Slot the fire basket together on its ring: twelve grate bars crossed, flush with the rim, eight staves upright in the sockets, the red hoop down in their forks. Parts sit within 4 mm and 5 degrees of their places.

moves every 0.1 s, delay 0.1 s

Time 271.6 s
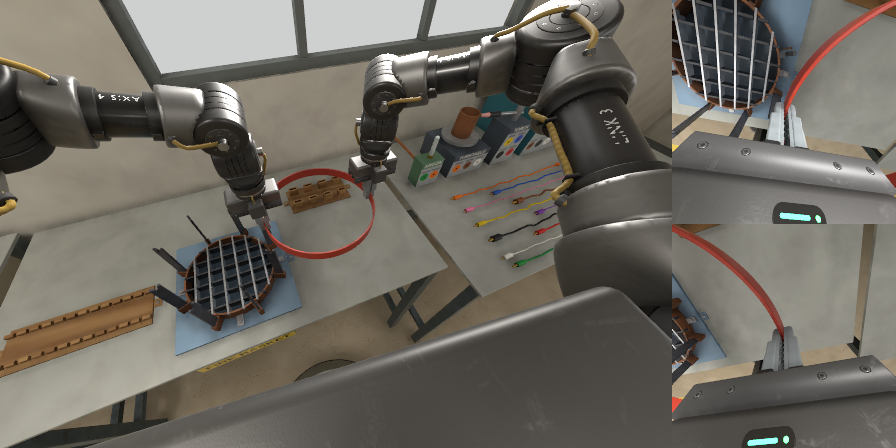C553 R519622364501600500593500536003e569529344 L450622338500600501593500537003e401529305 E485553

R447498481 L449498482e457494477
R447499481 L449498482499500500500
R448499481 L450498482
R449499481 L450498481
R448499481 L450498481
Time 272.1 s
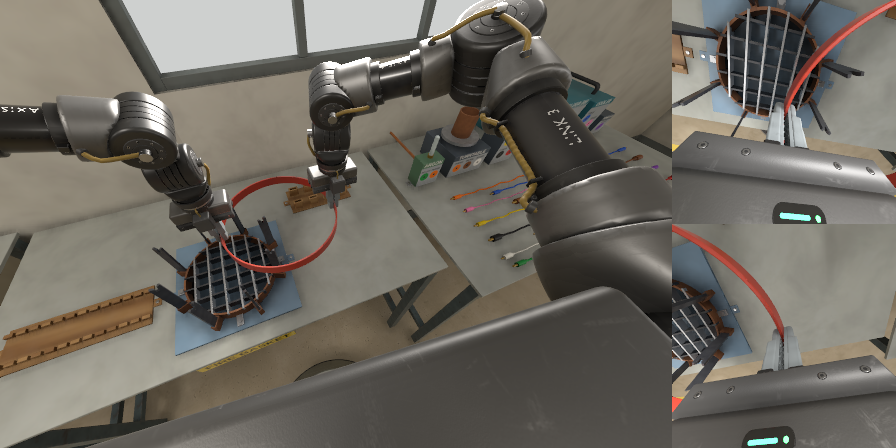C553 R494622356501600499593499536003e547530344 L425622329500600500593500537003e381528292 E485553

R447499481 L449498481
R447499481 L449498481e466498466
R448499481 L449498482e468498465
R450500481 L452499483e472500467
R454501483 L456501484e476503470
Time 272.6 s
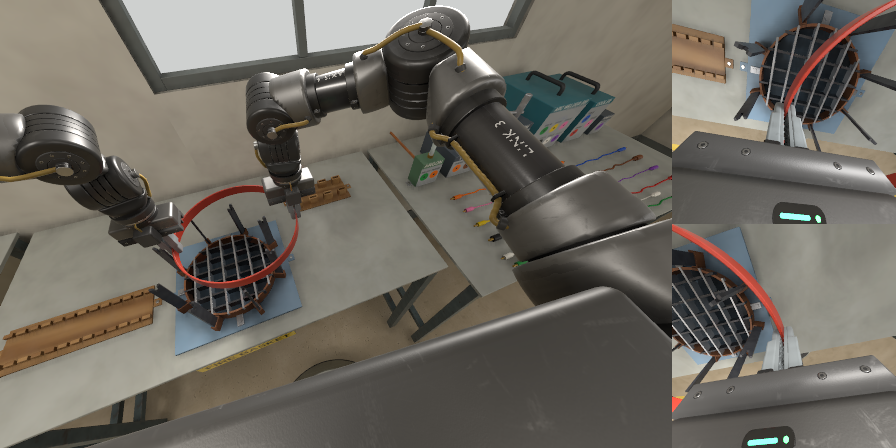C553 R472622348501600499593499536003e528532339 L403622321500600500593500537003e367528279 E485553

R463505487 L465505487
R473509491 L475508491
R486512495 L487511496e493513494
R495512499 L497511499e497512500
R500508500 L501507500e500507502
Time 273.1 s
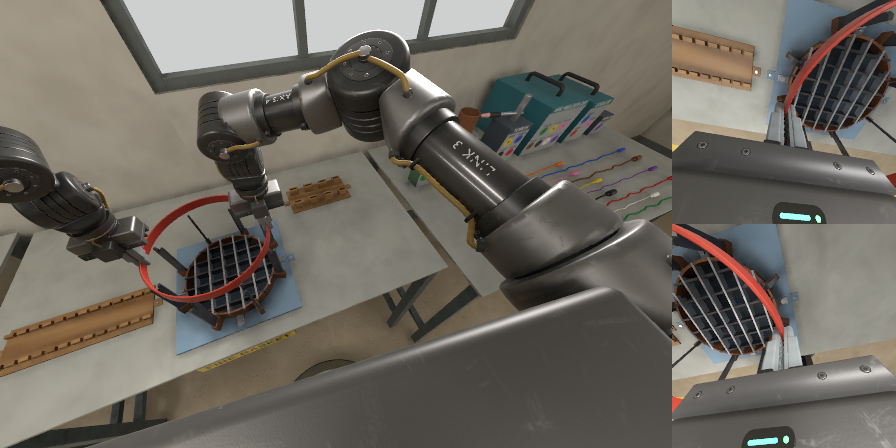C553 R456626342501600499593499536003e513537332 L387627315500600500593500537003e358532269 E485553

hold
L502498500
hold
hold
hold
